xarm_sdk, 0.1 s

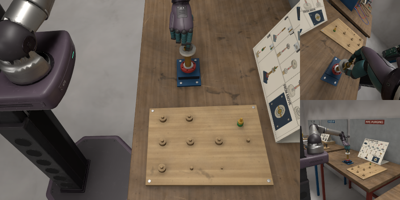R 530 185 1007, 1 0 -100, 2 -100 0, 15, tips 15 26 124, 15 68 125, 7 44 74, -10 40 66, -21 39 60. Base. Camera 519 -558 1689, -13 59 -80, 99 5 -13
arm.set_servo_cartesian([529.8, 185.5, 1006.5, -179.9, -0.6, 0.9])
arm.set_gripper_position(133)
arm.move_thumb(15.3, 25.5, 124.5)
arm.move_index(14.9, 67.7, 125.3)
arm.move_middle(6.7, 43.5, 74.0)
arm.move_ring(-9.7, 40.4, 66.1)
arm.move_little(-21.4, 39.0, 59.5)
base.move(0.0, 0.0, 0.0)

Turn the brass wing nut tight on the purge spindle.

arm.set_servo_cartesian([529.3, 181.9, 1006.1, -179.9, 0.0, -35.6])
arm.set_gripper_position(121)
arm.move_thumb(16.4, 27.1, 124.3)
arm.move_index(14.5, 67.1, 125.0)
arm.move_ring(-9.7, 40.4, 66.2)
arm.move_little(-21.0, 38.9, 60.1)
